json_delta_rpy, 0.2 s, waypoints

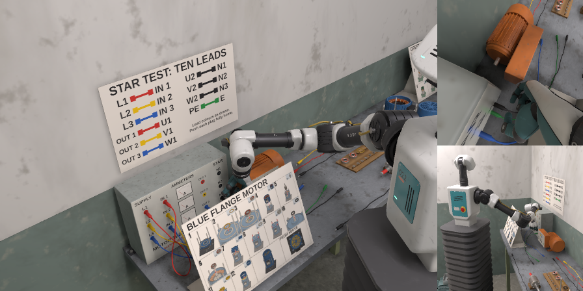R 416 -472 118, 60 3 -80, -70 -45 -55, 11, tips 17 29 107, 19 66 108, 6 43 69, -10 41 60, -22 41 54. Base. Camera 482 624 1004, -4 -85 -52, -99 10 -9

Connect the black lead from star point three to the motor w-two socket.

{"arm": {"position": {"x": -6.7, "y": 26.0, "z": 30.6}, "rotation": {"roll": 0.2, "pitch": 0.2, "yaw": -0.2}, "thumb": {"thumb_x": 0.0, "thumb_y": -0.1, "thumb_z": 0.1}, "index": {"index_x": -0.1, "index_y": 0.2, "index_z": -0.1}, "middle": {"middle_x": 0.0, "middle_y": -0.1, "middle_z": 4.1}, "ring": {"ring_x": 0.0, "ring_y": -0.9, "ring_z": 5.5}, "little": {"little_x": 0.3, "little_y": -0.8, "little_z": 3.6}}, "base": {"forward": 0.3, "left": -0.5, "turn_left": 0.0}}
